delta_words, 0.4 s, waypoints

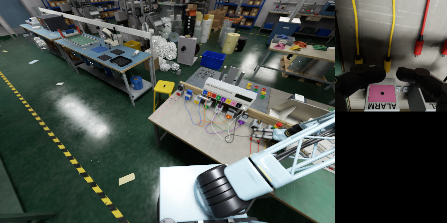R 833 854 420, 2 97 23, -88 -9 47, 14, tips 0 -20 158, 30 125 157, 0 18 160, -30 124 157. Base. Camera 901, 0 76 65, 100 0 0

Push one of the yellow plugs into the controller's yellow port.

R right 1 down 39 near 1 cw 2 open 1t500500500i500501500m500500500 B500500500
